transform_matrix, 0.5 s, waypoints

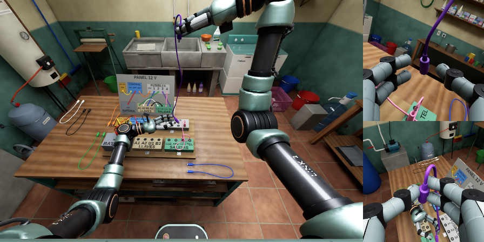R 583 0 639, 28 87 -40, 94 -33 -6, 5, tips 0 -12 145, 12 9 146, -12 11 147. L 605 54 223, 32 -95 2, -90 -29 33, 31, tips 0 25 146, 12 -24 147, -12 -24 147. Base. Head 0 48. Camera 134 1 746, 67 0 -74, 0 -100 0
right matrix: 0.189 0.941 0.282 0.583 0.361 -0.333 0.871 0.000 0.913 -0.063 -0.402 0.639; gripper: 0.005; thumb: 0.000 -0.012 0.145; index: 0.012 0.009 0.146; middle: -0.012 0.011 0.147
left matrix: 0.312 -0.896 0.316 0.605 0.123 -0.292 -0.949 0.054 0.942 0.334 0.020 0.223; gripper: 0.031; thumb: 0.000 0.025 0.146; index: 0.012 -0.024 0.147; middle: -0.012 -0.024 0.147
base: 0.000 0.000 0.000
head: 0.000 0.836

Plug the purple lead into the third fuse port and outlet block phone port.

right gripper: 0.000; thumb: 0.000 0.005 0.136; index: 0.012 -0.003 0.140; middle: -0.012 -0.005 0.140
left matrix: 0.312 -0.896 0.317 0.610 0.121 -0.293 -0.948 0.037 0.942 0.334 0.017 0.224; gripper: 0.022; thumb: 0.000 0.019 0.144; index: 0.012 -0.020 0.146; middle: -0.012 -0.018 0.146
